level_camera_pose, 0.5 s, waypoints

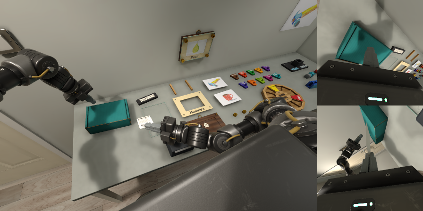R -45 519 298, -91 22 36, 10 93 -34, 0. L -334 533 452, 25 94 22, 73 -33 60, 0. Base. Head -26 52. Camera 670, 0 78 62, 100 0 0
R489630325409522536510593466000 L416633363525594522573467560000 B500500500 E500500

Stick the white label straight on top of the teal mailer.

R447630347413537532515582445000 L416633363521595521569470566000
